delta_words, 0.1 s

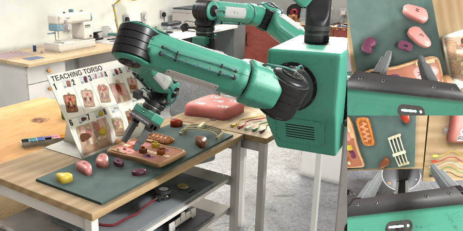R 110 376 1840, 0 100 0, 48 0 88, 110. L -136 554 1542, -52 81 -26, -57 -10 81, 60. Camera 1411, 0 29 96, 100 0 0

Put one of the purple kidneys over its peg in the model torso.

R right 0 tipaway 0 L left 6 down 9 near 4 tipnear 7 cw 7 tipleft 1
